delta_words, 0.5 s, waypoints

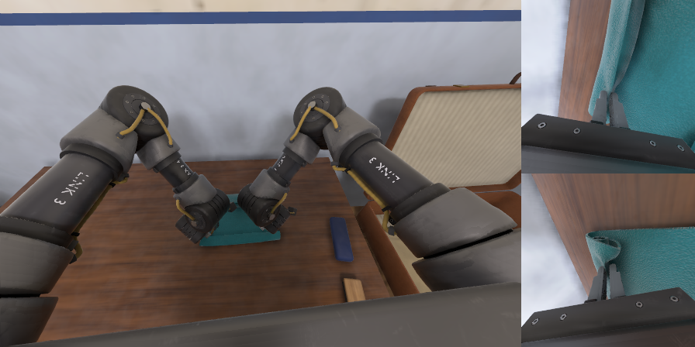R -3 574 364, -17 72 68, 8 70 -71, 7. L -167 574 344, 1 71 70, 9 70 -71, 7. Base. Head -6 49. Camera 731, 0 75 66, 100 0 0

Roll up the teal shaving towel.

R left 1 down 2 away 14 tipaway 1 L left 1 down 2 away 13 tipaway 1 close 2
